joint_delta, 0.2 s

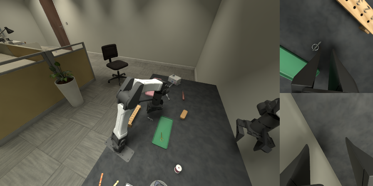R joints 0 26 71 84 88 -1, 399 -296 127, -2 3 -100, -1 100 3, 75. L joints 14 18 94 73 93 -39, 358 262 80, -7 8 -99, 80 60 -1, 22. Camera -88 46 657, 65 42 -63, 54 -84 0

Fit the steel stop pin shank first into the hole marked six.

L520488532484507444500
